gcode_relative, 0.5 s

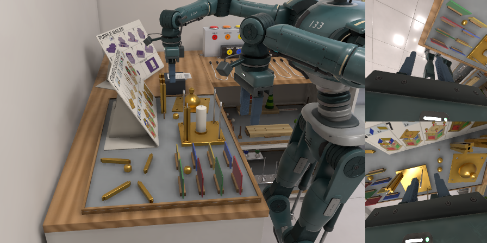R 541 -145 216, 0 0 -100, 0 -100 0, 38. L 381 324 284, 0 0 -100, 18 -98 0, 47. Base. Camera 613 1070 665, -8 -88 -46, -100 9 -1

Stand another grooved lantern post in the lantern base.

T1 G91 G1 X28.0 Y-108.3 Z-23.9
